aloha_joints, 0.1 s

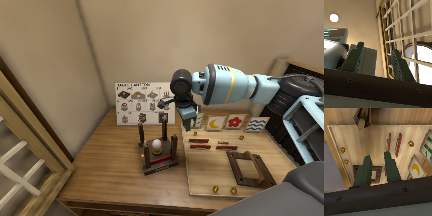R joints 108 43 -95 105 92 -100 -23, 440 -243 1092, -1 -21 -98, 99 -11 1, 24. L joints -45 -2 2 117 2 88 6, 118 266 1050, 48 4 88, 4 100 -7, 52. Torso joints 512. Base. Camera 104 -27 1455, 78 -25 -57, -30 -95 0
[-0.787, -0.031, 0.036, 2.043, 0.032, 1.535, 0.112, 0.47, 1.888, 0.747, -1.659, 1.827, 1.605, -1.753, -0.397, 0.22, 0.512, 0.000, 0.000, 0.000]

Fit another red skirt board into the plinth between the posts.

[-0.786, -0.031, 0.036, 2.047, 0.033, 1.536, 0.112, 0.47, 1.857, 0.832, -1.722, 1.828, 1.548, -1.682, -0.418, 0.22, 0.511, 0.000, 0.000, 0.000]
